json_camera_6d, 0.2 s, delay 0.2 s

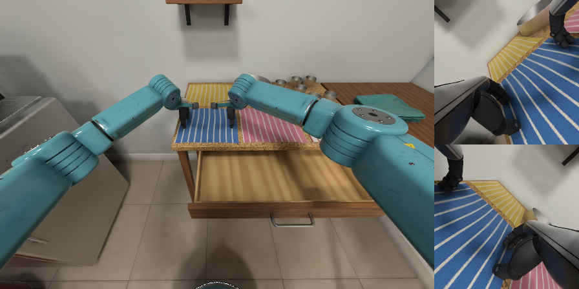R 60 -103 654, 0 67 74, 0 -74 67, 45, tips 15 17 124, 21 77 126, 4 77 125. L -137 -101 653, 0 67 74, 1 74 -67, 45, tips 15 -17 124, 21 -77 125, 4 -76 125. Base. Head 0 47. Camera 1203, 0 -68 -73
{"right": {"position": [0.060, -0.103, 0.654], "rotation": [-1.000, 0.004, 0.000, -0.003, -0.742, 0.671], "gripper": 0.045, "thumb": [0.015, 0.017, 0.124], "index": [0.021, 0.077, 0.126], "middle": [0.004, 0.077, 0.125]}, "left": {"position": [-0.137, -0.101, 0.653], "rotation": [1.000, -0.006, 0.006, 0.009, 0.740, -0.672], "gripper": 0.045, "thumb": [0.015, -0.017, 0.124], "index": [0.021, -0.077, 0.125], "middle": [0.004, -0.076, 0.125]}, "base": [0.000, 0.000, 0.000], "head": [0.000, 0.819]}

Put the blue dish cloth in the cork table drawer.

{"right": {"position": [0.059, -0.101, 0.656], "rotation": [-1.000, 0.004, -0.001, -0.003, -0.742, 0.671], "gripper": 0.042, "thumb": [0.016, 0.020, 0.124], "index": [0.021, 0.075, 0.126], "middle": [0.004, 0.076, 0.125]}, "left": {"position": [-0.138, -0.100, 0.654], "rotation": [1.000, -0.007, 0.007, 0.009, 0.740, -0.673], "gripper": 0.043, "thumb": [0.015, -0.019, 0.124], "index": [0.021, -0.075, 0.125], "middle": [0.004, -0.076, 0.125]}, "base": [0.000, 0.000, 0.000], "head": [0.000, 0.822]}
